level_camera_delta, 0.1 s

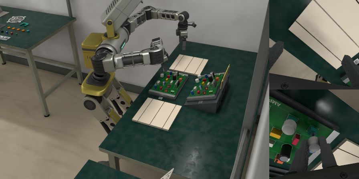R 144 1081 1716, 24 97 8, -32 0 95, 21. L 285 1020 1932, 0 100 0, 6 0 -100, 110. Base. Camera 1936, -3 59 81, 100 5 0

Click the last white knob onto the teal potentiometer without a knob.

R500502500500500500480 B500500500
